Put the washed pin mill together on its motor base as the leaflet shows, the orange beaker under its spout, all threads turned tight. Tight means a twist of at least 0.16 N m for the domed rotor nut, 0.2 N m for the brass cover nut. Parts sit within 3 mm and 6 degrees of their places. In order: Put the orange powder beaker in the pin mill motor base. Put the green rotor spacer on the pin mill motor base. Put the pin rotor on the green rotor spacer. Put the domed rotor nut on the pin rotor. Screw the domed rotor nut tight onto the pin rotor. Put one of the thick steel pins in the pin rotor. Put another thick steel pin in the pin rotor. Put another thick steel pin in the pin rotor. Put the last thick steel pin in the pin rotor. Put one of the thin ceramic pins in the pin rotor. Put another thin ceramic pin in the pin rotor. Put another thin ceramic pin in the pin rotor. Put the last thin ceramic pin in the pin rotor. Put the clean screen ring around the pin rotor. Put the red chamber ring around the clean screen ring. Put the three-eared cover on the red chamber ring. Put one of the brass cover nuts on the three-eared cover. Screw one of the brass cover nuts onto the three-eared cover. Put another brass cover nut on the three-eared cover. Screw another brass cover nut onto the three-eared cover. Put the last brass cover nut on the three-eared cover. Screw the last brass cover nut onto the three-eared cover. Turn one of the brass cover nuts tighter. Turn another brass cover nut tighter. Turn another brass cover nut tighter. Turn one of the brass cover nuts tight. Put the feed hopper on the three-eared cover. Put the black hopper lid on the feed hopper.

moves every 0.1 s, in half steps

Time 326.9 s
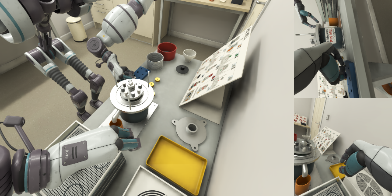C550 R481590283536587533589458516015t521540653i530576654m506575654e333544290 L483626386583554513482504598000t524457633i528432636m509444580e504541476

hold
L499502498
hold
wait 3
L501500502
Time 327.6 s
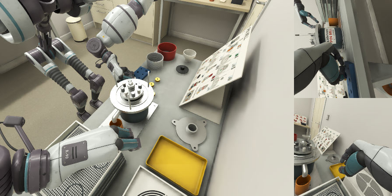C550 R481590283536587533589458516015t521540653i530576654m506575654e333544290 L483626386583554513482504598000t524457633i528432636m509444580e504542476

hold
L501502502
L500502500
L500502500
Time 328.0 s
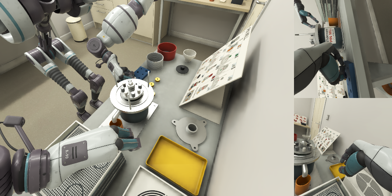C550 R481590283536587533589458516015t521540653i530576654m506575654e333544290 L483626386583554513482505598000t524457633i528432636m509444580e504542476

L500502500
L500504500
hold
hold
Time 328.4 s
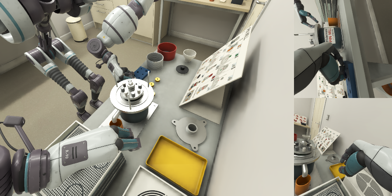C550 R481590283536587533589458516015t521540653i530576654m506575654e333544290 L483627386583554513482505598000t524457633i528432636m509444580e504542476

hold
hold
L500502500
hold
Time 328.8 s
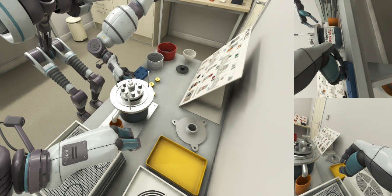C550 R481590283536587533589458516015t521540653i530576654m506575654e333544290 L483627386583554513482505598000t524457633i528432636m509444580e504542476

L500502500
L498504501
Le498494494
L500500500t501496499i501505497e500498500
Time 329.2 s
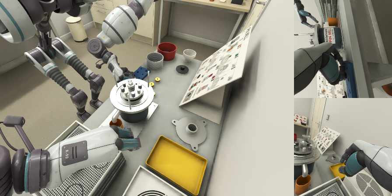C550 R482590283536587533589458516015t521540653i530576654m506575654e333544290 L483627386583554513482505598000t524458633i528432636m509444580e504542476

Lm500500499e501504502
Lt501495499i501506497
hold
hold
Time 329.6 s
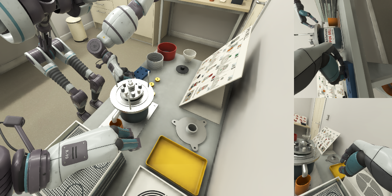C550 R481590283536587533589458516015t521540653i530576654m506575654e333544290 L483627386583554513482505598000t525457634i528432636m509444580e504542476

hold
L500500500500502500500t500497499i500503498
L500500500500504500500t500499500i500501500
L501500502500502500500t500501500i500499500
L500500500500498500500
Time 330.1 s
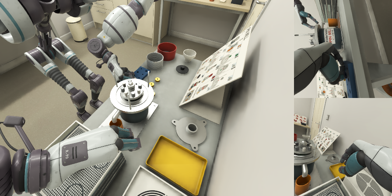C550 R482590283536587533589458516015t521540653i530576654m506575654e333544290 L483627386583554512483505598000t524458634i527432636m509444580e505542477

Lt500502500i500499500
L500500500500502500500t500502500i500497500m500500502
Lt500505500i499492500m500501503
Lt500507499i499489499m500501507
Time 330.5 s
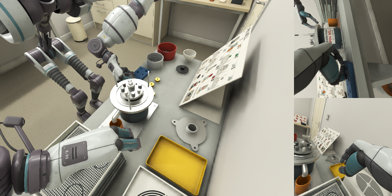C550 R481590283536587533589458516015t521540653i530576654m506575654e333544290 L483627386583554512483505599004t524461634i527428636m509445581e505542477

Lt500505499i499492499m500501509
Lt500501500i499497500
L499498498t500498500m500500505
L500488500m500500503
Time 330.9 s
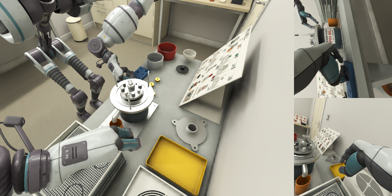C550 R481590283536587533589458516015t521540653i530576654m506575654e333544290 L483627386583554512483505599011t524464634i526420635m509446591e505542477

L500478500
L500470500499500503500
L500466500498500505500e500476520
L503474501497500514500e504478535
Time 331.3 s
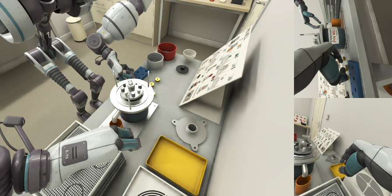C550 R481590283536587533589458516015t521540653i530576654m506575654e333544290 L483622386583555511484505599009t524463633i526420635m509446592e505539480

L503484501496500521500e505488548
L503492503496500521500e507500547
L506486499494500516500e505494542
L501502502498500512500
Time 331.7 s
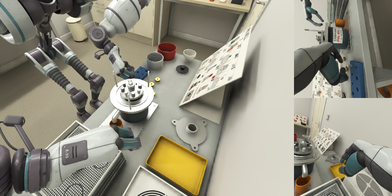C550 R481590284535588533589458516015t521540653i530576654m506575654e333545290 L483620387574567509483505598009t524463633i526420635m509446592e506538489

L501494497
hold
hold
hold
